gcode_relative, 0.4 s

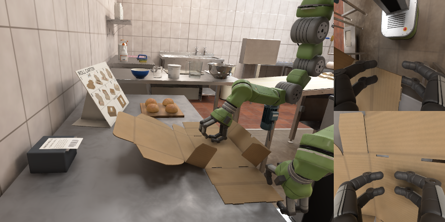R 538 -79 -5, 50 1 -87, -87 -3 -50, 20, tips 18 -19 131, 18 18 130, -18 18 131, -18 -18 131. L 421 263 -17, -18 -50 -84, -5 86 -50, 48, tips 18 32 131, 18 -32 131, -18 -32 131, -18 32 131. Base. Camera 846 730 404, -14 -93 -33, -99 13 5

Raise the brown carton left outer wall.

T1 G91 G1 X0.0 Y0.0 Z0.0 A0.0 B0.0 C0.0 S29.0
T1 M100 (index) 0.0 0.9 1.3
T2 G91 G1 X-1.0 Y-23.0 Z38.4 A11.1 B-0.1 C-0.9 S48.1
